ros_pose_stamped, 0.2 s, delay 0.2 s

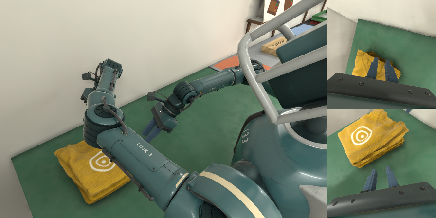R 451 96 76, 25 62 -74, 93 -37 0, 26. L 631 224 109, 12 52 -84, 14 -85 -51, 20. Base. Camera -24 410 638, 61 -50 -62, -65 -76 -1
right_pose: {position: {x: 0.4507, y: 0.0958, z: 0.0757}, orientation: {x: -0.773, y: -0.523, z: -0.297, w: 0.202}}
right_gripper: {position: 0.0264}
left_pose: {position: {x: 0.6313, y: 0.2239, z: 0.1091}, orientation: {x: -0.959, y: -0.050, z: -0.075, w: 0.269}}
left_gripper: {position: 0.0202}
base: {forward: 0.0000, left: 0.0000, turn_left: 0.000}

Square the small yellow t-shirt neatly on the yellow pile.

right_pose: {position: {x: 0.4508, y: 0.0958, z: 0.0768}, orientation: {x: -0.773, y: -0.523, z: -0.297, w: 0.202}}
left_pose: {position: {x: 0.6115, y: 0.2082, z: 0.1284}, orientation: {x: -0.980, y: -0.030, z: -0.095, w: 0.172}}
